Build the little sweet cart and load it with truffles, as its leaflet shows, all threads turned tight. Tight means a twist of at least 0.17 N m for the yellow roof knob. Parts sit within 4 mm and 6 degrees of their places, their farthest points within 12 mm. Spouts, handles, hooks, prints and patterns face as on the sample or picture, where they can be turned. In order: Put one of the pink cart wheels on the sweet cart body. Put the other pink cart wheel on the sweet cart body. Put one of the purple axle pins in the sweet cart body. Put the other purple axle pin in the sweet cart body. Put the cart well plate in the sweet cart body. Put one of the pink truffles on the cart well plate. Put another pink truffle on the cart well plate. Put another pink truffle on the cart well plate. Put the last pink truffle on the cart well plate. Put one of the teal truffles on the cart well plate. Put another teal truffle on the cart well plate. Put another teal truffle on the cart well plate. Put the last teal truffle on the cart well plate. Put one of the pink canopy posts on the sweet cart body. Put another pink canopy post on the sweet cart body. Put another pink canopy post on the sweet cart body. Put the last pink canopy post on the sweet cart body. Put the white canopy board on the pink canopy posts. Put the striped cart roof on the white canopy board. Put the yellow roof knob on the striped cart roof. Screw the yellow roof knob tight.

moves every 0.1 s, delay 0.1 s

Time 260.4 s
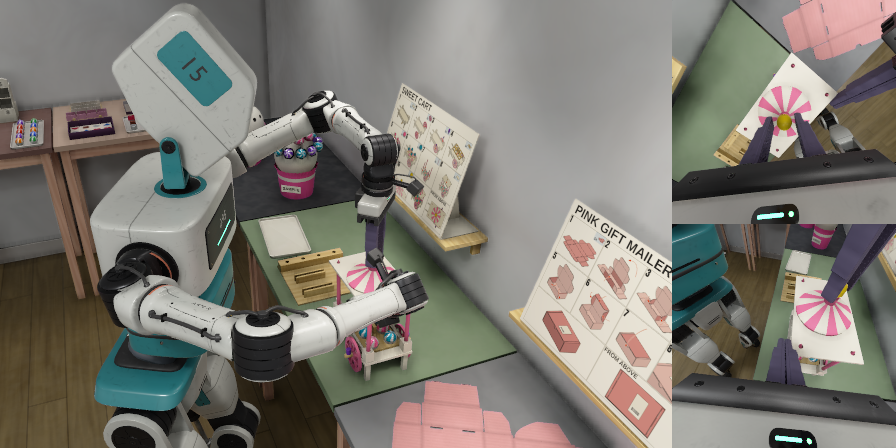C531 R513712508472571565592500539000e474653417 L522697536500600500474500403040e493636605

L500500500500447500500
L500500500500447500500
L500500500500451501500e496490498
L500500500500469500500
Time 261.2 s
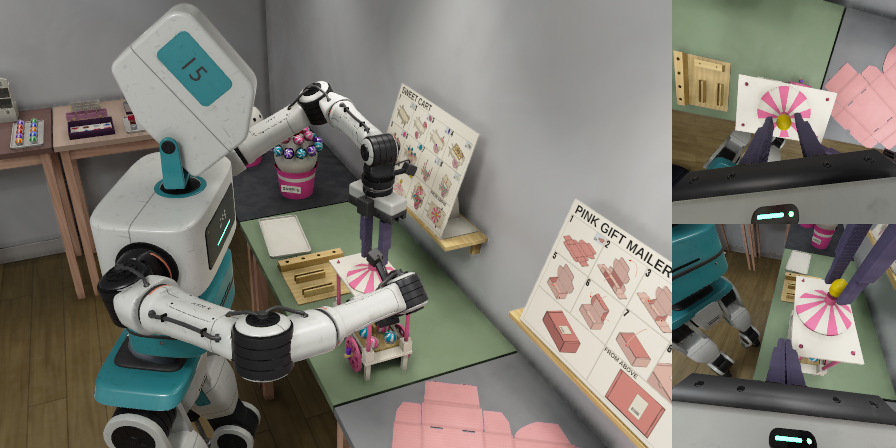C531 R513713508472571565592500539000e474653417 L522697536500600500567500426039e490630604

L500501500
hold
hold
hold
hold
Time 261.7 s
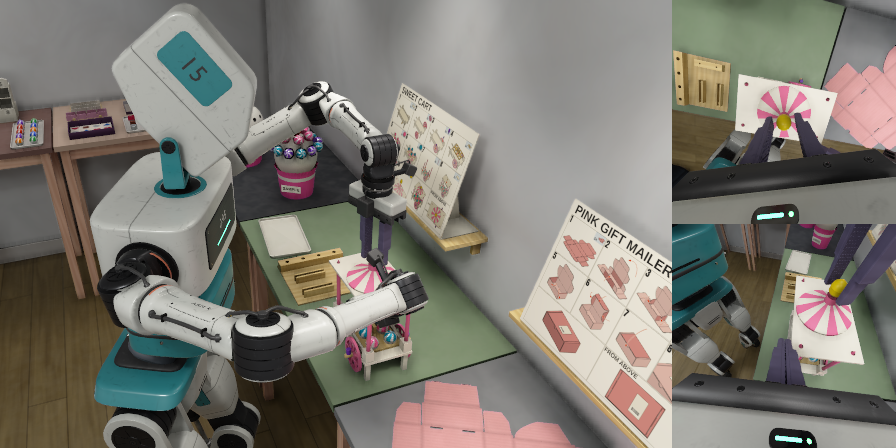C531 R513713508472571565592500539000e474653417 L522697536500600500567500425039e490630604

hold
hold
hold
L500500500500508500500
L500501500500518500500
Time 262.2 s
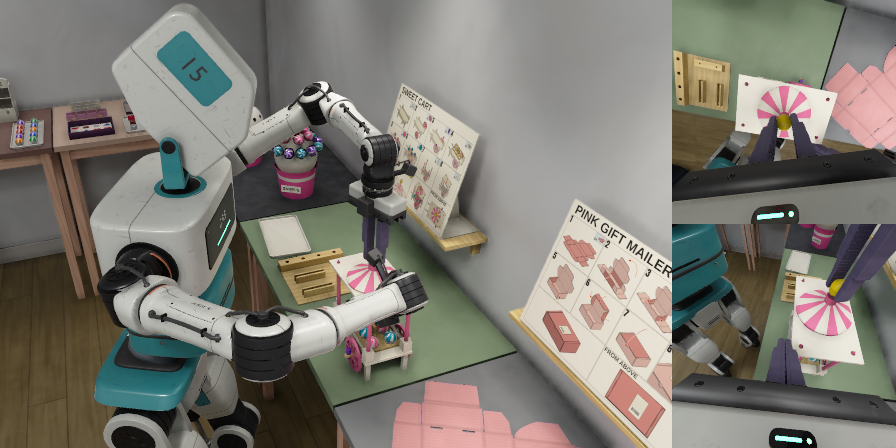C531 R513713508472571565592500539000e474653417 L522697536500600500567500425025e490630604

L500501500500533500500
L500501500500546500500
L500501500500551500500e504509500
L500501500500552501500
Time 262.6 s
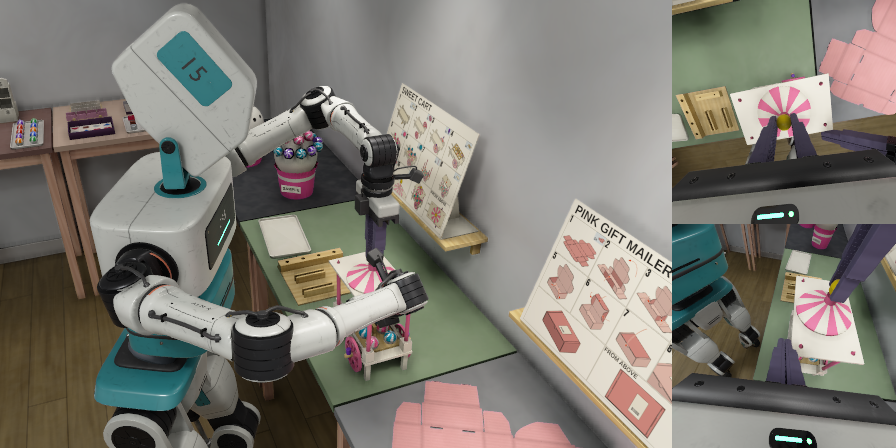C531 R513713508472571565592500539000e474653417 L522697536500600500525500403025e492634605

L500501500500553500500e503508501
L500501500500553500500
L500501500500553500500
L500501500500553500500e502506501
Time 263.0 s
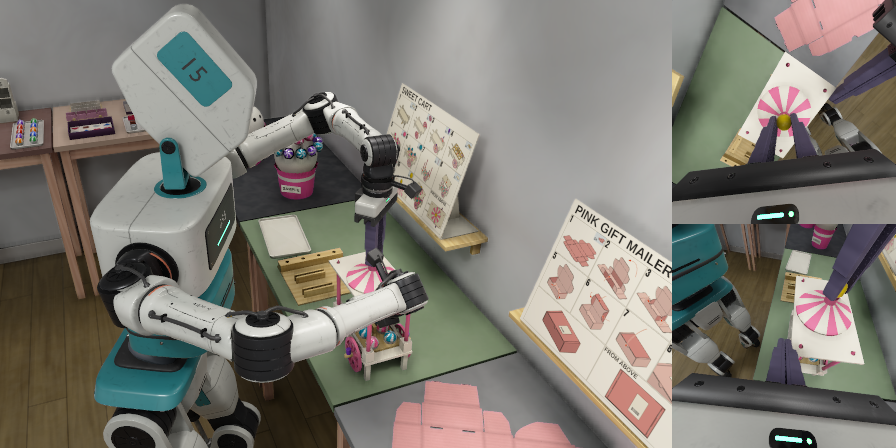C531 R512712508472571565592500539000e474653417 L522697536500600500447500415025e493637605

L500501501500552500500
L500501501500552500500
L501501500500553500500
L501501500500553500500e502506500
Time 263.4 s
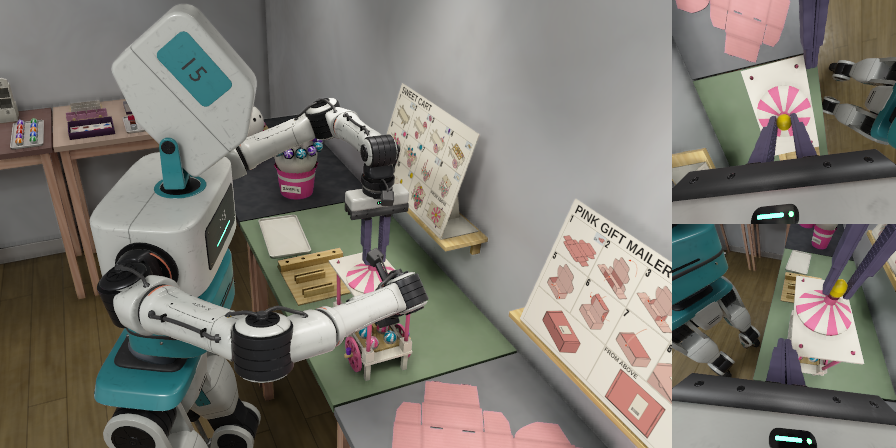C531 R513712508473571565592500539000e474653417 L522697536500600500402500479025e495641605

L501501500500553500500
L500501500500553500500
L500501500500552500500e501506501
L501501500500552500500
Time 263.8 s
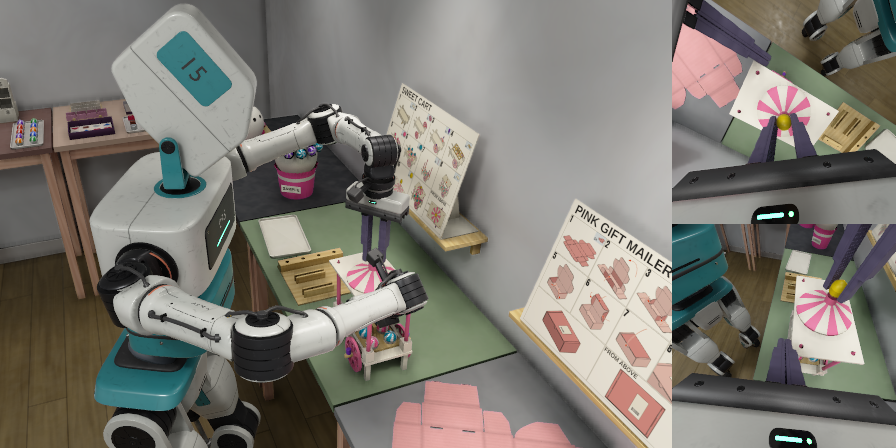C531 R512712508473571565592500539000e474653417 L522697536499600500418500557025e496644605

L501501500500553500500
L500501500499553500500e501505501
L500501500499553499500
L500501500500553499500
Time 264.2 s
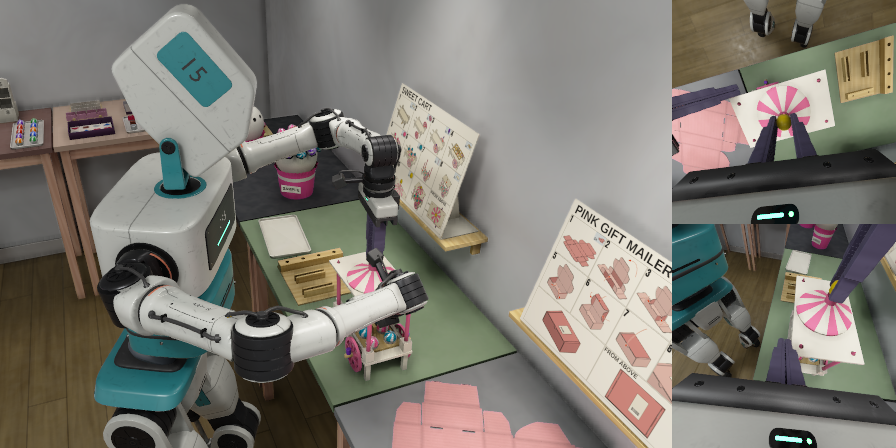C531 R513713508472571565592500539000e474653417 L522698536499600500484500599025e496647604

L501501500500553500500e501505500
L501501500500553500500
L500501500500552500500
L500501500500549500515
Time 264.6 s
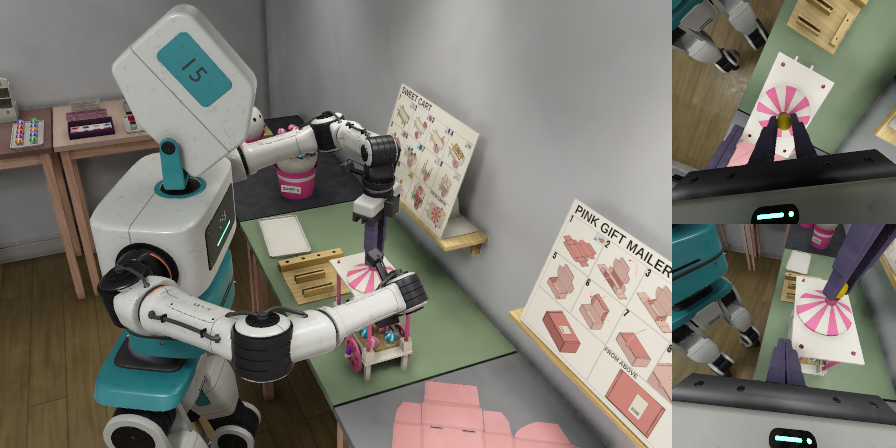C531 R512713508472571565592500539000e474653417 L522698536500600500561500579025e497649604

L500501500500531500500e500501501
hold
hold
hold
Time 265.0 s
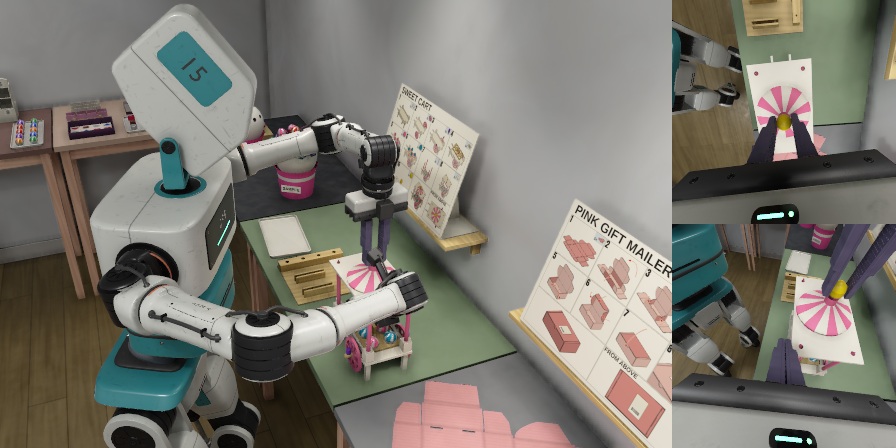C531 R513712508473571565592500539000e474653417 L522698536500600500590500543038e497650604

hold
hold
hold
L500499500500492500500
L500498500500482500500
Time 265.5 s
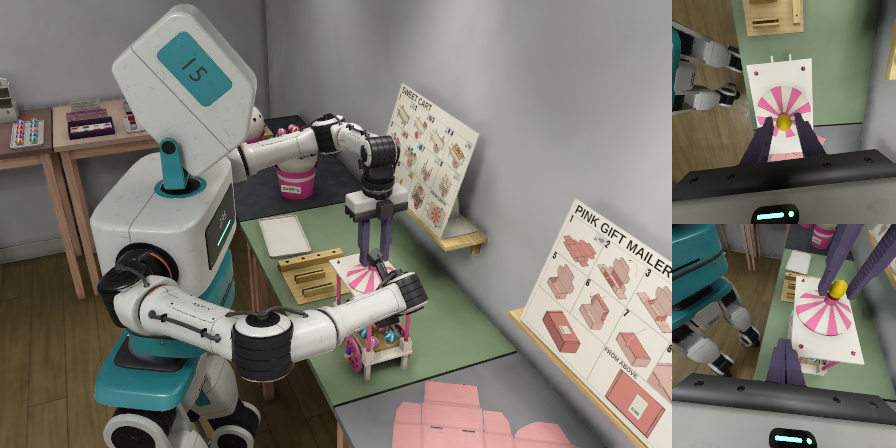C531 R513713508472571565592500539000e474653417 L522698536500600500589500545040e497650604

L500499500500469500500
L500500500500457500500
L500500500500451500500e498494502
L500500500500450500500
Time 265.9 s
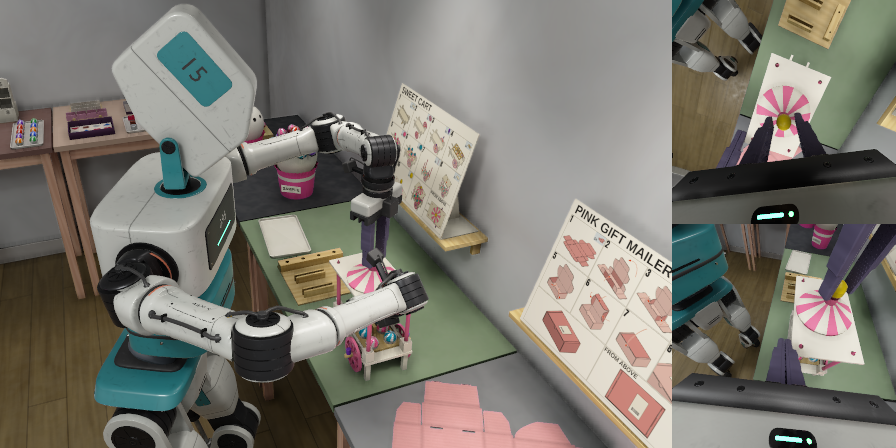C531 R513713508472571565592500539000e474653417 L522698536500600500554500584040e497650604

L500499500500451500500
L500500500500451500500e498494501
L501500500500450500500
L500500500500450500500
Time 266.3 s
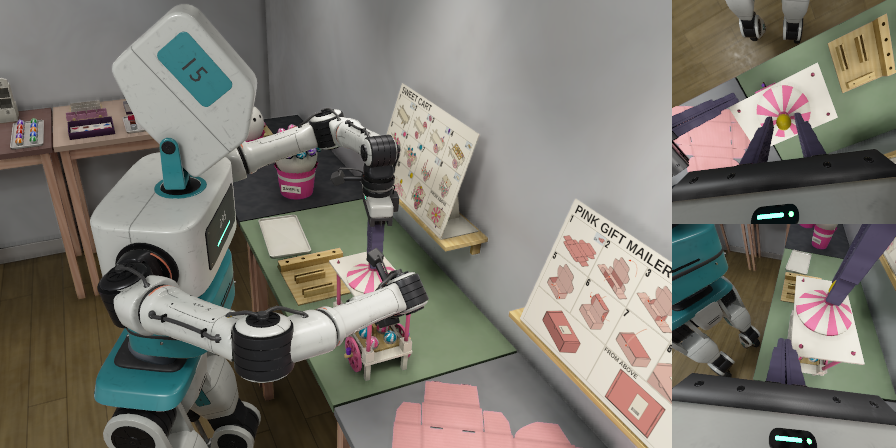C531 R513713508472571565592500539000e474653417 L522698536500600500481500598040e496647605

L500500500500450500500e498493501
L500500500500450500500
L500500500500450500500
L500500500500451501500e498493500
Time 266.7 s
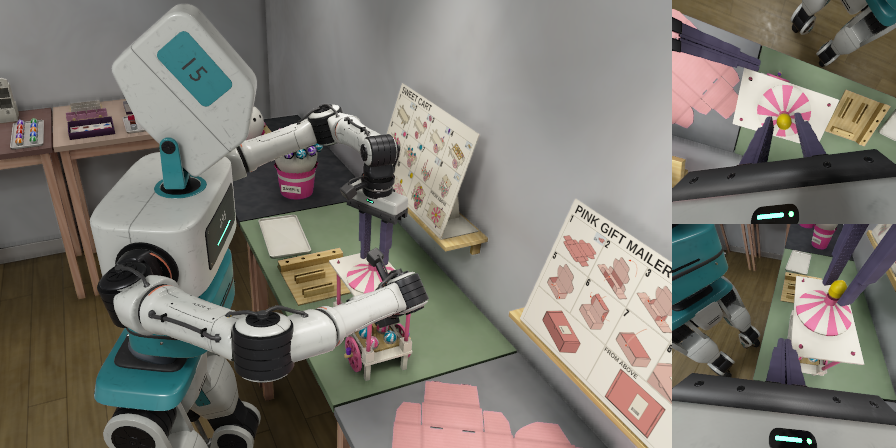C531 R513712508472571565592500539000e474653417 L522697536500600500418500557040e496644605

L500500500500451500500
L500500500500450500500
L500500500500450500500e497493501
L500500500500450500500
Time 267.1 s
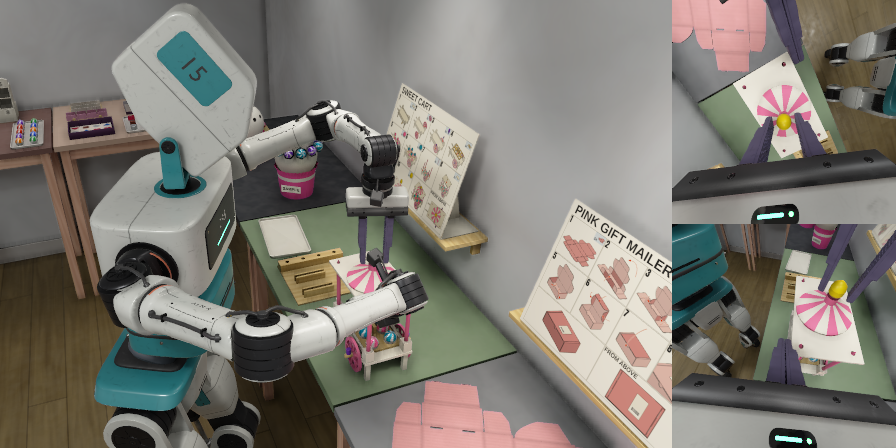C531 R513713508472571565592500539000e474653417 L522697536500600500401500485040e495642605

L500500500500451500500
L500500500500451501500e497492499
L500499500500450501500
L500500500500450500500
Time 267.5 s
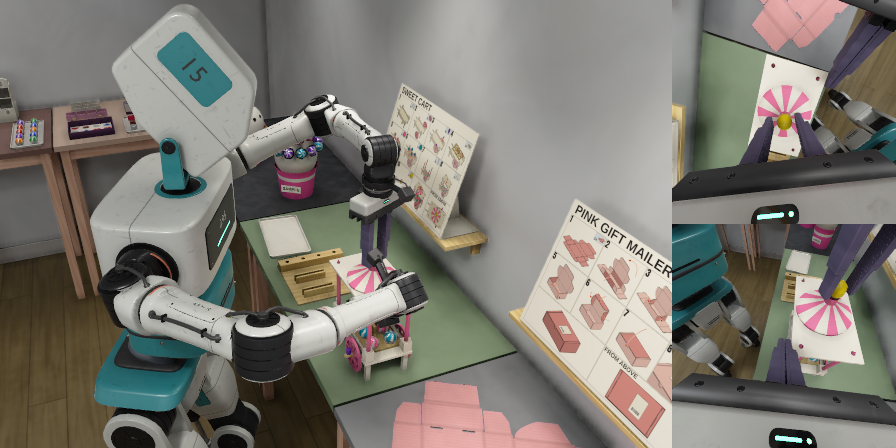C531 R513713509472571565592500539000e474653417 L522697536500600500439500421040e494638605

L500500500500450500500e497491500
L500500500500450500500
L500500500500451500500
L500500500500451500500e496491499
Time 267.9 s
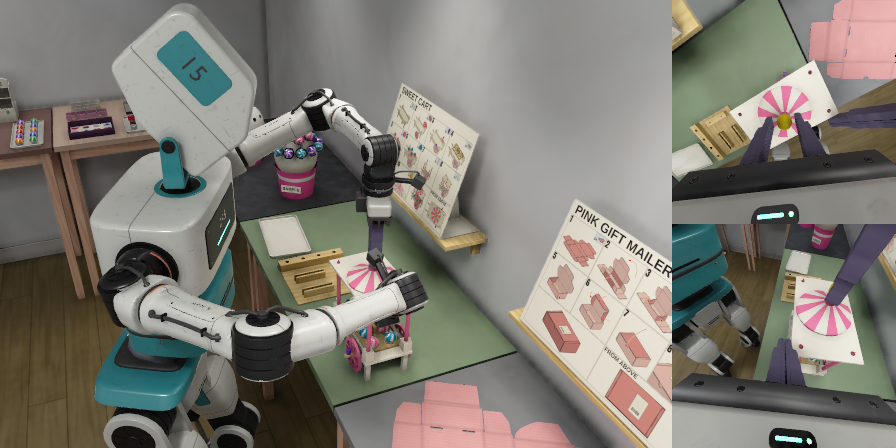C531 R513712508472571565592500539000e474653417 L522697536500600500511500401040e492635605

L500500500500450500500
L500500500500454500500
L500500500500472500500e497494499
L500500500500490500500
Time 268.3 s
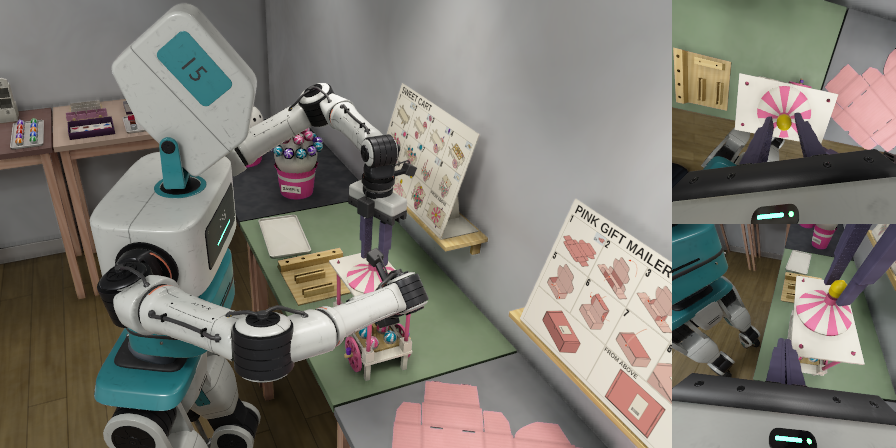C531 R513713508472571565592500539000e474653417 L522698536500600500572500430040e491631604

hold
L500500500500500500460
L500500500
hold
hold
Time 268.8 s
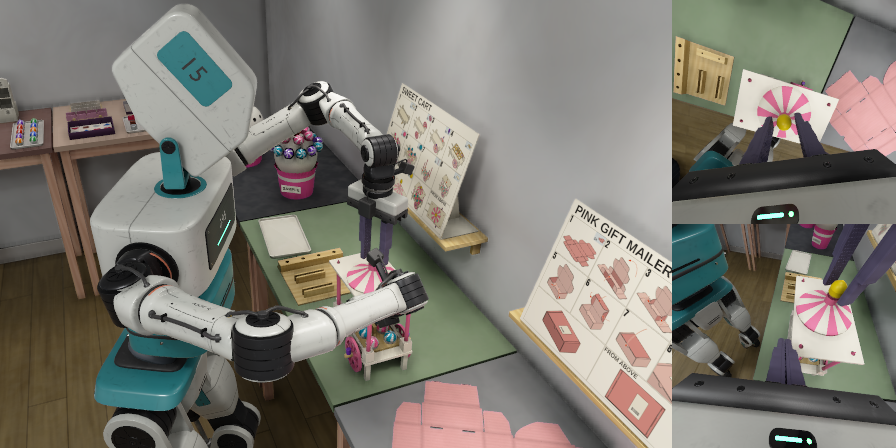C531 R513713508472571565592500539000e474653417 L522697536500600500575500433029e490630604

hold
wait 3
L500501500500508500500
L500502500500518500500
L500502500500532500500
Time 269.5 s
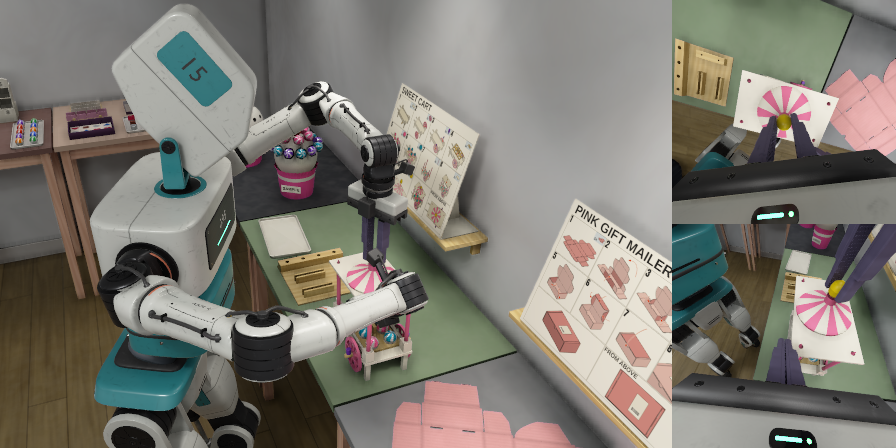C531 R513713508472571565592500539000e474653417 L522697536500600500571500430026e490631604

L500502500500544500500e503508502
L500502500500549500500
L500502500500550500500
L500502500500550500500e503508502
